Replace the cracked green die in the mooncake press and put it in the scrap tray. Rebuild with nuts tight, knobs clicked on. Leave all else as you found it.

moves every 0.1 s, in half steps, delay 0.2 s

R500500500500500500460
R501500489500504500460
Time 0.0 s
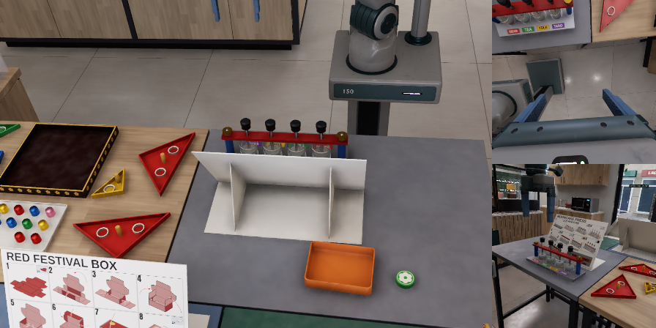C544 R469718633500600500402500519110e554642639

R500498471500512500460
R500510449500532500475
R501528432500556500500
R502544417500566500500
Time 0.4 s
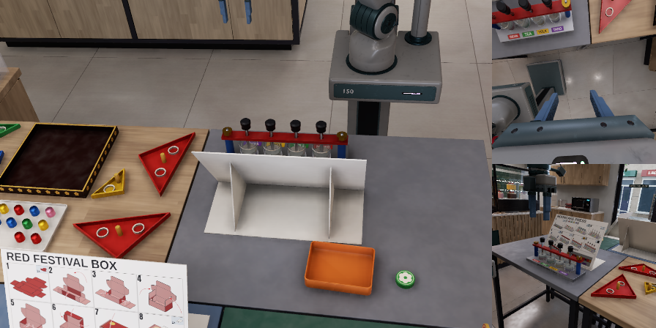C544 R469719627500600500405500530046e554642638

R502552408500564500500
R502556403500560500500
R504556404500560500500
R503554406500560500500
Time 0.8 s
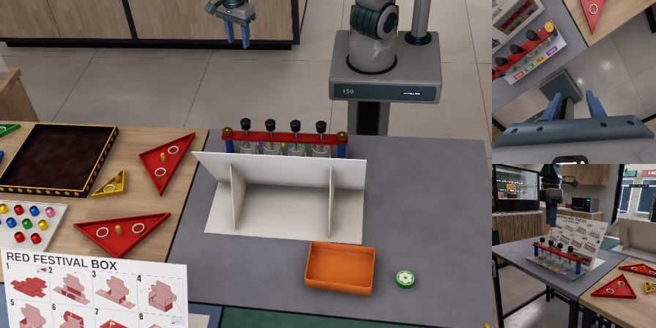C544 R469729608500600500429500570046e550645629

R502554403500560500500
R502554403500560500500
R502554403499558502500
R501554410499562502500
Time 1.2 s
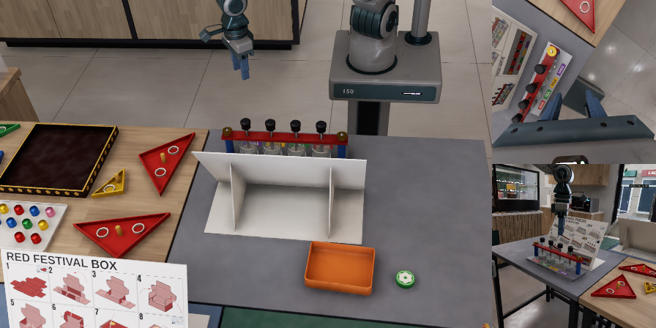C544 R470741587500600501466499594046e545650616

R500550416499568502500
R501548432499556502500
R503544453497532501500
R500530476498514499500
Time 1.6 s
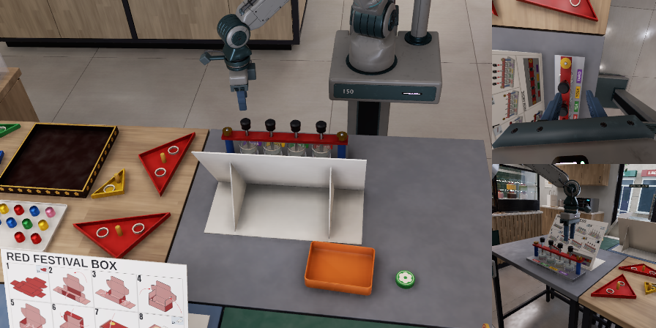C544 R470752569500600501511499599046e542657602

R500514491
hold
hold
hold
